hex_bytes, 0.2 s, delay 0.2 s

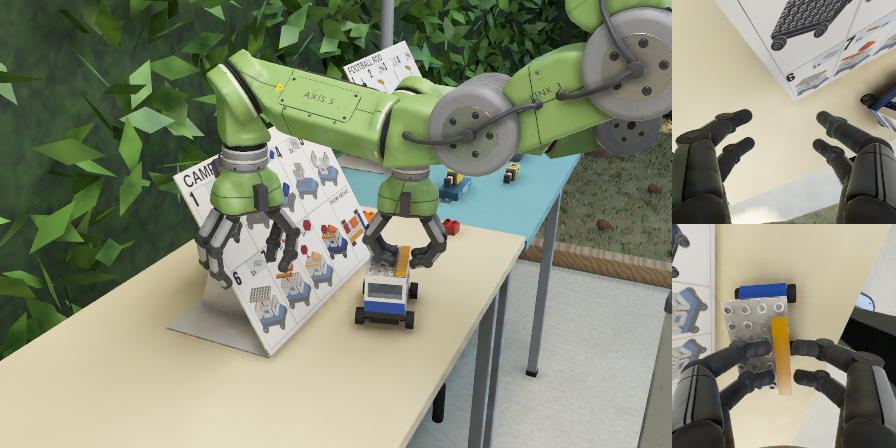R 111 532 1053, -2 100 0, 98 1 -20, 19, tips 18 -19 129, 18 16 129, -18 17 130, -18 -18 130. L -118 469 917, -1 100 2, 84 0 55, 71, tips 18 43 146, 18 -43 145, -18 -43 145, -18 43 145. Base. Camera 629, 0 40 92, 100 0 0

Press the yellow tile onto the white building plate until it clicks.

8007FD7E88287F87F2D3180080080080080080080080080080080080080080080080080080070E800800800800800800800800800800800800800800800
